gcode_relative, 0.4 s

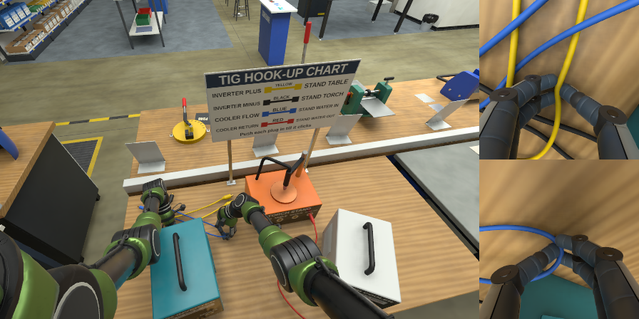R 504 148 31, -28 9 -96, -30 -95 0, 0, tips 0 -7 145, 12 4 146, -12 4 146. L 501 391 18, 1 0 -100, -78 -63 0, 0, tips 0 8 146, 12 -10 147, -12 -9 146. Base. Camera 113 16 978, 66 11 -74, 17 -99 0

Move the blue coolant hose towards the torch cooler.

T1 G91 G1 X-8.2 Y-25.7 Z7.1 A-0.3 B-1.6 C-0.5 S0.0
T2 G91 G1 X0.0 Y0.0 Z0.0 A0.0 B0.0 C0.0 S0.0
